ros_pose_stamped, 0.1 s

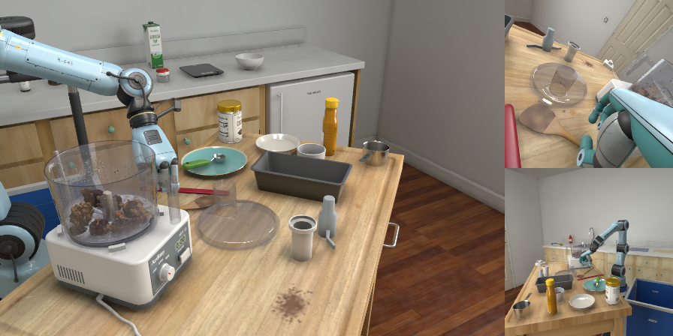R 454 353 65, 0 0 -100, 100 1 0, 15, tips 20 33 128, 21 79 130, 7 52 88, -12 48 79, -26 47 71. Camera 1378 110 592, -80 41 -45, 46 89 -1
pose: {position: {x: 0.4539, y: 0.3533, z: 0.0648}, orientation: {x: 0.704, y: 0.711, z: -0.002, w: 0.000}}
gripper: {position: 0.0148}
thumb: {thumb_x: 0.0202, thumb_y: 0.0327, thumb_z: 0.1281}
index: {index_x: 0.0206, index_y: 0.0788, index_z: 0.1300}
middle: {middle_x: 0.0073, middle_y: 0.0519, middle_z: 0.0880}
ring: {ring_x: -0.0116, ring_y: 0.0479, ring_z: 0.0788}
little: {little_x: -0.0256, little_y: 0.0466, little_z: 0.0711}

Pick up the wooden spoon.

pose: {position: {x: 0.4536, y: 0.3526, z: 0.0586}, orientation: {x: 0.703, y: 0.711, z: -0.001, w: 0.000}}
gripper: {position: 0.0150}
thumb: {thumb_x: 0.0203, thumb_y: 0.0319, thumb_z: 0.1275}
index: {index_x: 0.0205, index_y: 0.0785, index_z: 0.1299}
middle: {middle_x: 0.0072, middle_y: 0.0523, middle_z: 0.0880}
ring: {ring_x: -0.0125, ring_y: 0.0480, ring_z: 0.0787}
little: {little_x: -0.0254, little_y: 0.0466, little_z: 0.0712}
